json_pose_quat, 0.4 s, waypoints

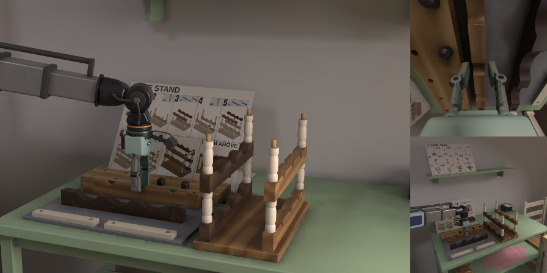R 668 219 856, 0 0 -100, -2 -100 0, 36. Camera 1332 -1122 1336, -33 92 -23, 94 34 1
{"arm": {"position": [0.668, 0.219, 0.856], "rotation": [0.001, -1.000, 0.012, -0.001], "gripper": 0.036}}

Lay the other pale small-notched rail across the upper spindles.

{"arm": {"position": [0.668, 0.219, 0.830]}}
